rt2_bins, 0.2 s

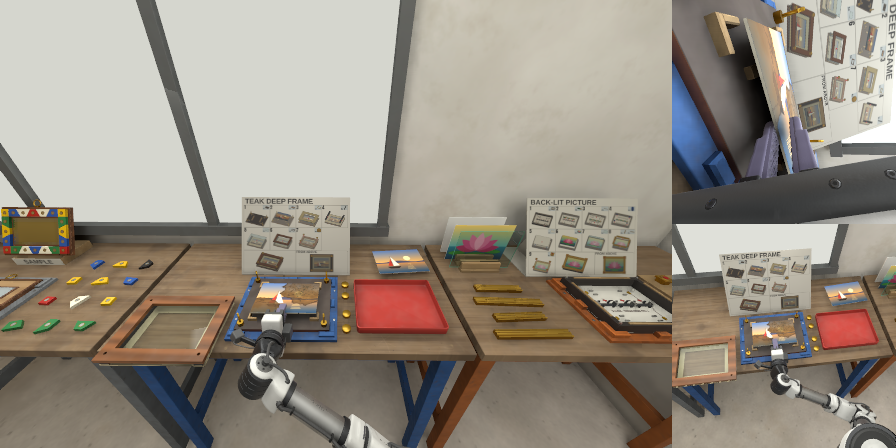R 735 166 42, 96 0 -28, 28 0 96, 14. Base. Camera 260 1 628, 86 1 -51, 1 -100 0

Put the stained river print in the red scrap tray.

0 129 128 130 128 110 128 223 128 128 128
